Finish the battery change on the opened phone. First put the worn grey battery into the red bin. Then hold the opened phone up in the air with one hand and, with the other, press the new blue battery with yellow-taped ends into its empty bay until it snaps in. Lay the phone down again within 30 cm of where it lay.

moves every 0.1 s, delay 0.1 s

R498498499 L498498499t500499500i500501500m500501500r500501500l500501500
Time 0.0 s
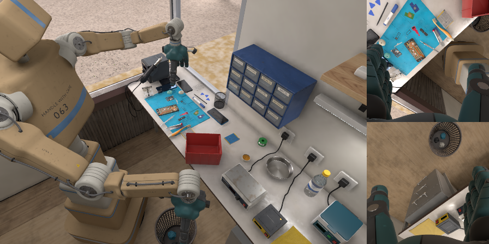C548 R503738337500600500519500598156t500404681i543593684m514593684r486593684l457593684e420682345 L488700528501600499481499402156t500597680i543407683m514407683r486407683l457407683e415665556

L505505492499493499500t500494500i500506500m500506500r500506500l500506500
L515516481497482498500t500488500i500512500m500512500r500512500l500512500
L522523472495475498500t500488500i500512500m500512500r500512500l500512500
L523524467495474498500t500490500i500511500m500511500r500511500l500511500
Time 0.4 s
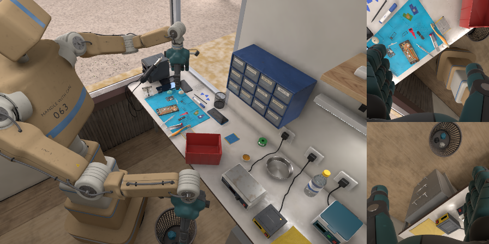C548 R503738337500600500519500598156t500404681i543593684m514593684r486593684l457593684e420682345 L495706521503600495504495400144t500587681i543417684m514417684r486417684l457417684e420673548

L521524465495474498500t500490499i500511500m500511500r500511500l500511500
R497498500 L519523463495474499500t500490499i500511500m500511500r500511500l500511500
L517522461495475499500t500490500i500511500m500511500r500511500l500511500
L516521459496476500500t500489500i500511500m500511500r500511500l500511500
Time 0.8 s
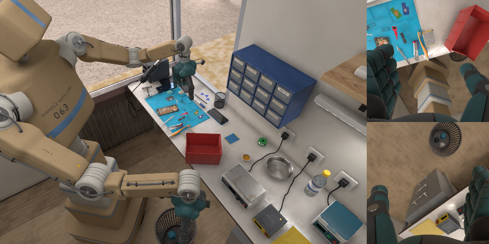C548 R503738337500600500519500598156t500404681i543593684m514593684r486593684l457593684e420682345 L505718505507599489542487410121t500576681i543430684m514430684r486430684l457430684e426685533

L510514469497483500500t500489500i500511500m500511500r500511500l500511500
L503504486499493499500t500489500i500511500m500511500r500511500l500511500
Lt500489500i500511500m500511500r500511500l500511500
Lt500489500i500511500m500511500r500511500l500511500
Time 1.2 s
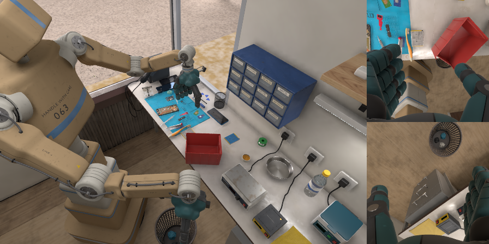C548 R503738337500600500519500598156t500404681i543593684m514593684r486593684l457593684e420682345 L508722497509599488556485419094t500564681i543444684m514444684r486444684l457444684e428689526

L498498501t500489500i500511500m500511500r500511500l500511500
Lt500489500i500512500m500512500r500512500l500512500
Lt500489500i500512500m500512500r500512500l500512500
L498496498t500489500i500512500m500512500r500512500l500512500
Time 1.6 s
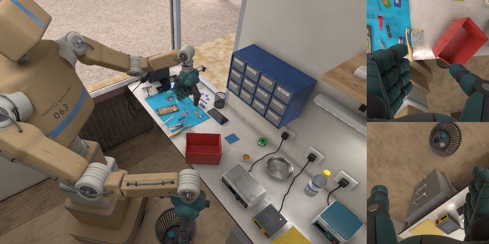C548 R503738337500600500519500598156t500404681i543593684m514593684r486593684l457593684e420682345 L508722497509599488556485419069t500553681i543458684m514458684r486458684l457458684e428689526

Lt500489500i500506500m500506500r500506500l500506500
Lt500488500i500506500m500506500r500506500l500506500
Lt500488500
Lt500495499i500505499m500505499r500505499l500505499
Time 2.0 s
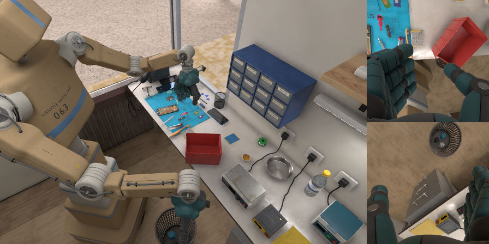C548 R503738337500600500519500598156t500404681i543593684m514593684r486593684l457593684e420682345 L508721497509599487556485419051t500541681i543465684m514465684r486465684l457465684e428689526

Li500502500m500502500r500502500l500502500
R497501499 L499500500t500496499i500502499m500502499r500502499l500502499
R497505499e505500501 L498504499t500489498i500504499m500504499r500504499l500504499e505505495
R498510500e505506501 L498509499t500498500i500499500m500499500r500499500l500499500e505511495
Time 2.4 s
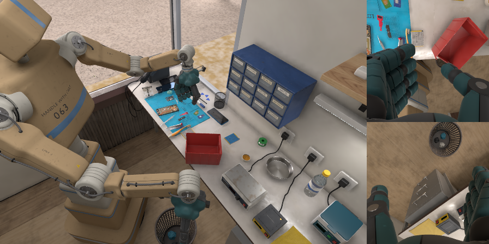C548 R503739337500600500519500598156t500404681i543593684m514593684r486593684l457593684e420683345 L508723497509599488556485419045t500538680i543467683m514467683r486467683l457467683e427690526

R498513500e506510501 L498513499t500497500i500501500m500501500r500501500l500501500e505515495
R498516500e506512501 L499516500t500502501i500498501m500498501r500498501l500498501e505517495
R498521499e505514501 L499521500e504520495
R498525499e505515502 L498524499i500499500m500499500r500499500l500499500e503522494
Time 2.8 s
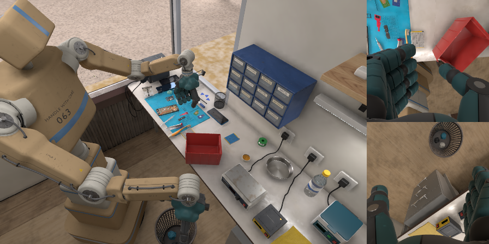C548 R503749337500600500519500598156t500404681i543593684m514593684r486593684l457593684e420691345 L508733497509599487556485419044t500537680i543467684m514467684r486467684l457467684e427698526

R498523500e505515502 L498522499e503521494
R497519500e505514501 L498519499500500500500e504519495
R498515499e505513501 L498516499e505518496
R498516499e505514501 L498516500e505518496
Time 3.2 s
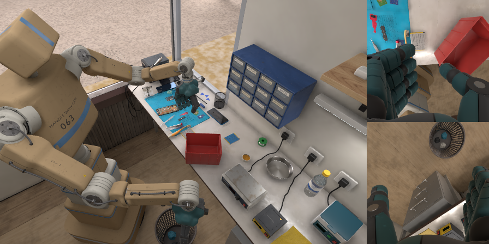C548 R503758337500600500519500598156t500404681i543593684m514593684r486593684l457593684e420701345 L508741497509599487556485419045t500537680i543467683m514467683r486467683l457467683e427707526

R498519500e505515501 L499518500e505519496
R498520500e505515501 L499519499e505520495
R498519500e505515501 L499518499e505520496
R498519499e505515501 L499518499e504520496
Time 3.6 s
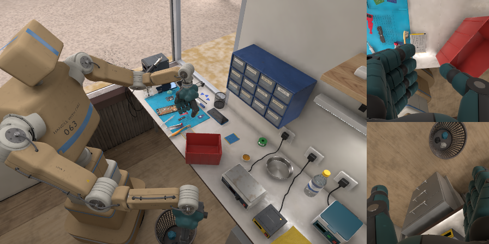C548 R503768337500600500519500598156t500404681i543593684m514593684r486593684l457593684e420710345 L508752497509599487556485419045t500537680i543467683m514467683r486467683l457467683e427716526

R498518499e505515501 L498518500e504519496
R498517499e505515501 L498517500e504519496
R498518500e505515501 L498518500e504520496
R498518500e505515501 L499518499e505519496
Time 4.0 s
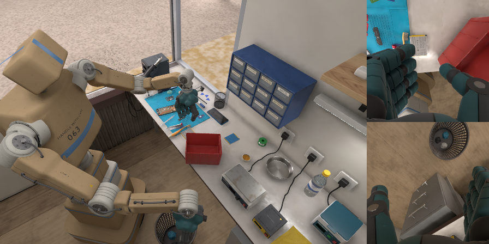C548 R503777337500600500519500598156t500404681i543593684m514593684r486593684l457593684e420720345 L507761497509599487556485419045t500537680i543467683m514467683r486467683l457467683e427725527

R498517500e505515501 L499517499e505519496
R498518499e505515500 L499517499e505519496
R498518499e505515500 L498516499e505519497
R498518499e505516500 L498517499e505519497
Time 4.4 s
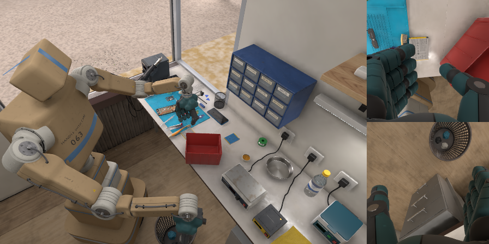C548 R503786337500600500519500598156t500404681i543593684m514593684r486593684l457593684e420729344 L507769497509599487556485419045t500537680i543467683m514467683r486467683l457467683e428734527

R498517500e505516500 L499517500e505519497
R498518500e505516501 L499518500e505519497
R498518499e505516500 L499517499e505519497
R498517499e505516500 L498516499e505519497
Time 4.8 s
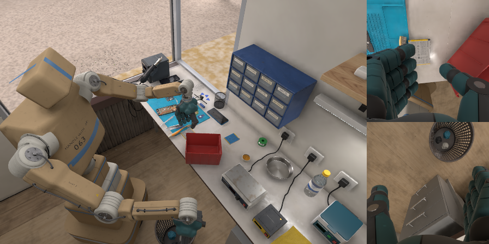C548 R503794337500600500519500598156t500404681i543593684m514593684r486593684l457593684e420739344 L508778497509599487556485419045t500537680i543467683m514467683r486467683l457467683e428743528

R498517500e505516500 L498516500e505519497
R499517500e505516500 L499517500e505519497
R499516499e506517500 L499516500e505519498
R499513499e506517499 L499513499e506518499
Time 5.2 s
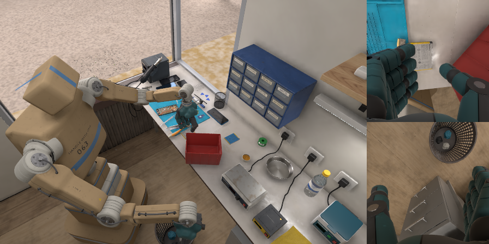C548 R503802337500600500519500598156t500404681i543593684m514593684r486593684l457593684e421748343 L508786497509599487556485419045t500537680i543467683m514467683r486467683l457467683e428751529

R498509500e505514499 L499509499e506514499
R498504500e505506500 L499504500e505509497
hold
hold
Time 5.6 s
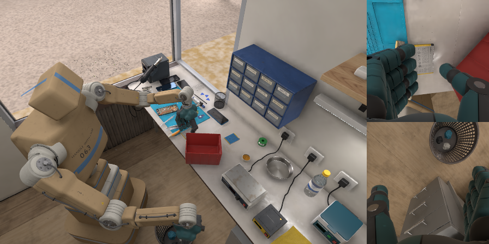C548 R503804337500600500519500598156t500404681i543593684m514593684r486593684l457593684e421754343 L508788497509599487556485419045t500537680i543467683m514467683r486467683l457467683e429755530

hold
R499500500
hold
L499499499
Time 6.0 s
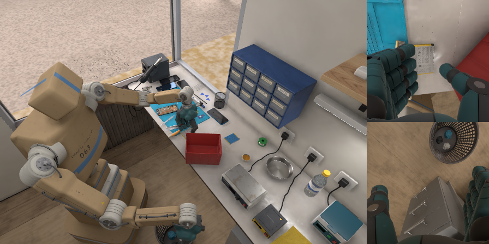C548 R503804337500600500519500598156t500404681i543593684m514593684r486593684l457593684e421753343 L508788497509599487556485419045t500537680i543467683m514467683r486467683l457467683e429755530

L500500499
L501502498
L502503498
L502502498
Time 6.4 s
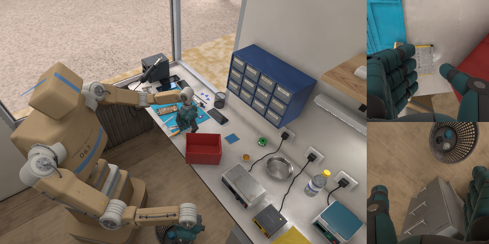C548 R503804337500600500519500598156t500404681i543593684m514593684r486593684l457593684e421753343 L509789496508599487556485419045t500537680i543467683m514467683r486467683l457467683e430756529

L502502499
L501502499
L501502499500499499500
L501502499
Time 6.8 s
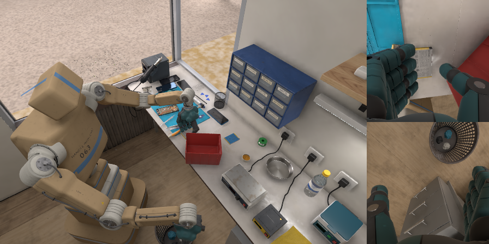C548 R503804337500600500519500598156t500404681i543593684m514593684r486593684l457593684e421753343 L510791496509599487556484419045t500537680i543467683m514467683r486467683l457467683e430756527

L500503499
L500503499
L499503499
L499503499
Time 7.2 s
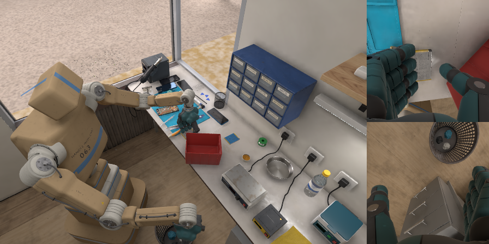C548 R503804337500600500519500598156t500404681i543593684m514593684r486593684l457593684e421753343 L510793496509599487556484419045t500537680i543467683m514467683r486467683l457467683e430757527

L498504499
L498504500
L499503500500500500500
L499498499
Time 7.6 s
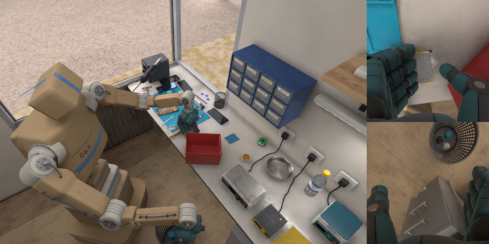C548 R503804337500600500519500598156t500404681i543593684m514593684r486593684l457593684e421753343 L510795496509599487556484419044t500537680i543467683m514467683r486467683l457467683e429758526

hold
L499498500
hold
hold
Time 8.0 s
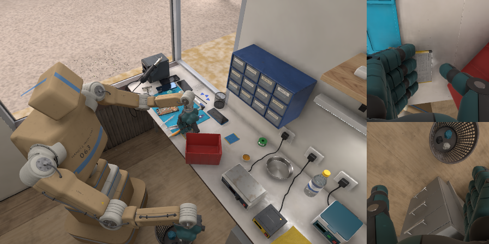C548 R503804337500600500519500598156t500404681i543593684m514593684r486593684l457593684e421753343 L510795496509599487556484419044t500537680i543467683m514467683r486467683l457467683e429758526

hold
L499498500
L507499501m500499500
L516500501m500499501
L521500500
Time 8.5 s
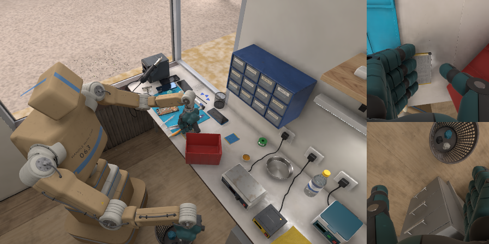C548 R503804337500600500519500598156t500404681i543593684m514593684r486593684l457593684e421753343 L514795496509599487557484419044t500537680i543467683m514467683r486467683l457467683e432757524

L522500500m500498501
L522500501
L521500501
L514500500m500499500
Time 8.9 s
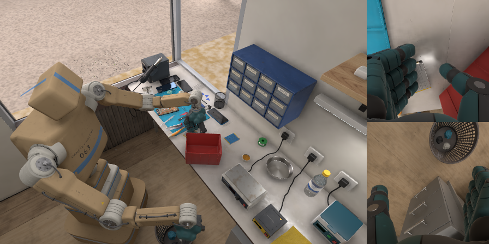C548 R503804337500600500519500598156t500404681i543593684m514593684r486593684l457593684e421753343 L525795497508599487557485419045t500537680i543467683m514467683r486467683l457467683e439752519

hold
L499499500
hold
L499499499r500499501l500499501
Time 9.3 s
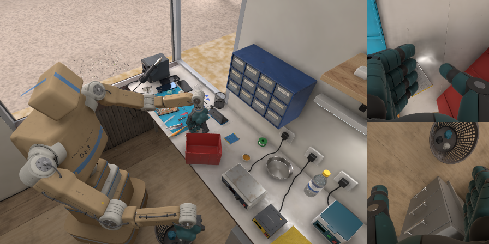C548 R503804337500600500519500598156t500404681i543593684m514593684r486593684l457593684e421754343 L525795497508599487557485419044t500537680i543467683m514467683r486467683l457467683e440752518

L504500498
L509500498
L513500497
L514500496
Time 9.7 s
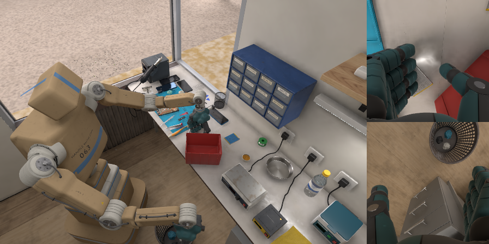C548 R503804337500600500519500598156t500404681i543593684m514593684r486593684l457593684e421753343 L529795497508599487557485419045t500537680i543466684m514466684r486466684l457466684e443749516

L513499496
L511499497
L507499498
hold
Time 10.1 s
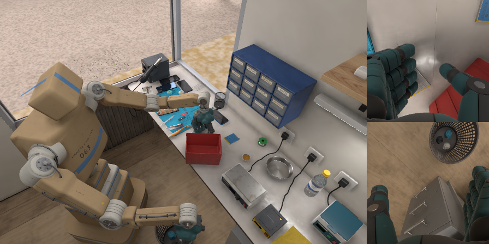C548 R503804337500600500519500598156t500404681i543593684m514593684r486593684l457593684e421754343 L535795496508599487557485419045t500537680i543466684m514466684r486466684l457466684e447746512

L499499499
Lm500501500
L498497499500500500500
L494494500500495501500
L490491501501489502500
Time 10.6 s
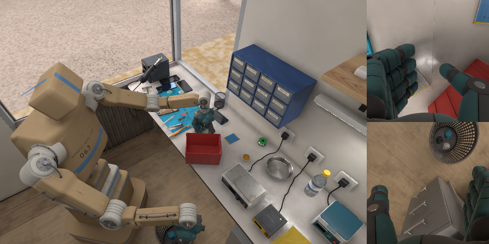C548 R503804337500600500519500598156t500404681i543593684m514593684r486593684l457593684e421754343 L534795496508599488559485421045t500537680i543466684m514466684r486466684l457466684e447746512

L486492502503485502500m500500499
L483495502504482503500m500500499
L483498502503481505500m500500499
L483499502503481505500m500500499
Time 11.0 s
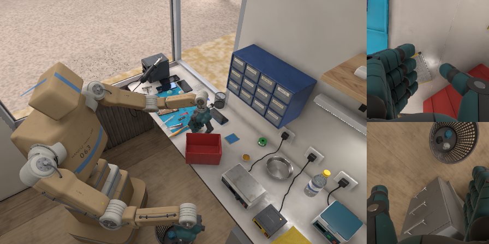C548 R503804337500600500519500598156t500404681i543593684m514593684r486593684l457593684e421754343 L528793497506600494578492439045t500537680i543466684m514466684r486466684l457466684e444749513

L483499502504480504500m500500499
L483500502504481504500m500500499
L489499501502488504500m500500499
L495498500501496502500m500500499
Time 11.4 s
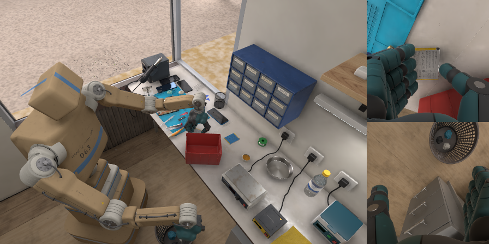C548 R503804337500600500519500598156t500404681i543593684m514593684r486593684l457593684e421754343 L522794498501600500592499461045t500537680i543466684m514466684r486466684l457466684e442752513

Lm500500499
L499498500500500500500m500500499
Lm500500499
L499498501500502500500m500500499
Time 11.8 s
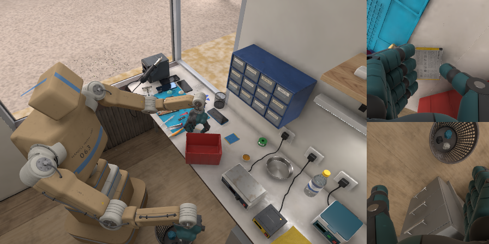C548 R503804337500600500519500598156t500404681i543593684m514593684r486593684l457593684e421754343 L522794498500600500592500461045t500537680i543466684m514466684r486466684l457466684e443752513

L498499502500503500500m500500499
L498500502500502500500m500500499
L498502501m500500499
L499503500m500500499
